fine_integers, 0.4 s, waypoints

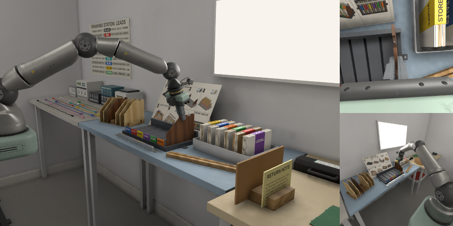R 707 -318 938, 29 1 -96, 3 -100 0, 5. Base. Camera -130 -1314 1238, 60 78 -21, 79 -61 0
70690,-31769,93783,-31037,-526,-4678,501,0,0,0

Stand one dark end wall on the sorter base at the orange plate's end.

70751,-31690,93683,-31037,-526,-4678,2001,4,-6,0
